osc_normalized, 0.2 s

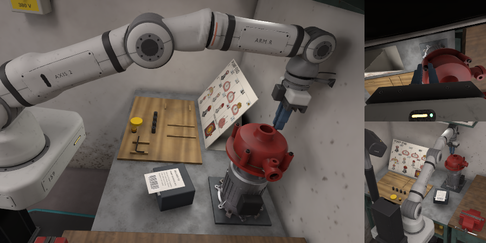R 788 108 293, 0 0 -100, -1 -100 0, 14. Base. Camera 507 -429 637, 1 82 -58, 99 7 11

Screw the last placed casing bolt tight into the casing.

[-0.001, 0.009, 0.003, 0.000, 0.001, 0.505, 0.75, 0.000, 0.000, 0.000]
